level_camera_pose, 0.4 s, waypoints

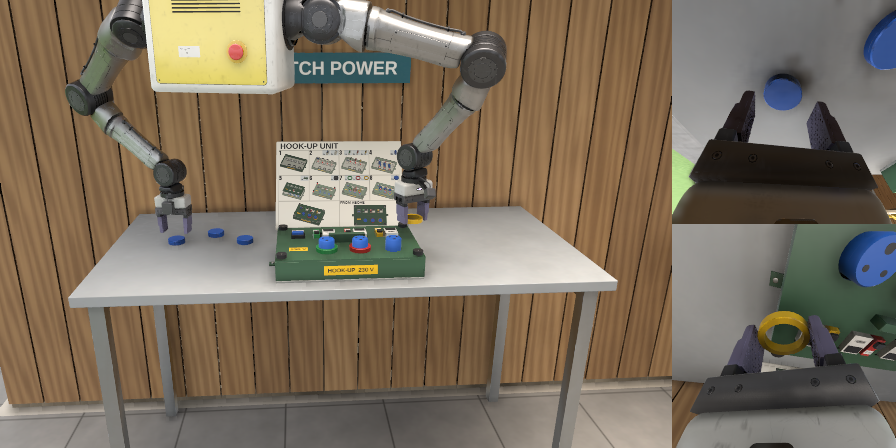R 215 488 1470, 1 100 0, -88 1 -47, 56. L -488 565 1588, 0 100 0, 99 0 -13, 66. Base. Camera 614, 0 33 94, 100 0 0
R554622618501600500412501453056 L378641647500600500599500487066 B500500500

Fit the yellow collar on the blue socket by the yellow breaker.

R539620596501600500420500440046
